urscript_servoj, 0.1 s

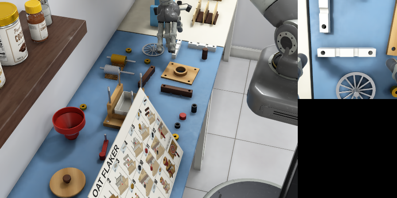R joints 33 64 0 68 -29 71 -141, 567 -377 70, -24 -1 -97, -6 100 1, 141, tips 0 -84 176, 30 125 157, 0 81 178, -30 125 157. Torso joints 907. Base. Camera 89 1090 1098, 28 -68 -67, -93 -38 -1
servoj([0.5836, 1.1095, 0.0079, 1.1870, -0.5085, 1.2347, -2.4526])
rq_move(18)
set_thumb([0.000, -0.084, 0.176])
set_index([0.030, 0.125, 0.157])
set_middle([0.000, 0.081, 0.178])
set_ring([-0.030, 0.125, 0.157])
set_torso([0.907])
set_base([0.000, 0.000, 0.0000])

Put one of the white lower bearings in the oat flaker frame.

servoj([0.5866, 1.1128, 0.0136, 1.1867, -0.5185, 1.2319, -2.4868])
set_ring([-0.030, 0.124, 0.157])
